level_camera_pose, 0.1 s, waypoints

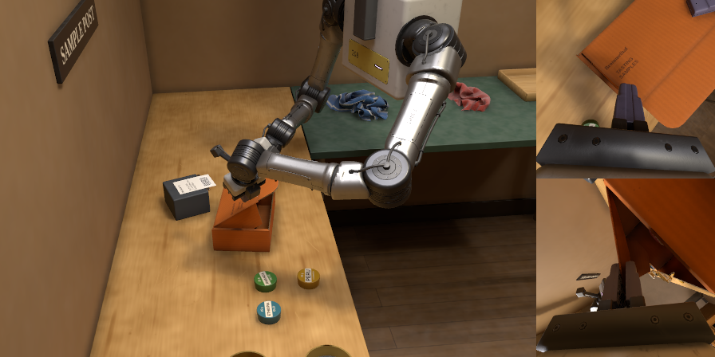R -69 856 1462, -52 35 -78, 58 82 -2, 6. L -83 797 1252, -10 86 50, 82 -21 53, 0. Base. Camera 985, -1 51 86, 100 2 0
R483714616448535422558582498006 L479699563490586550582479553000 B500500500

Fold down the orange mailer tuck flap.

R483714616448534422559581497000 L480694576498592538580479556000
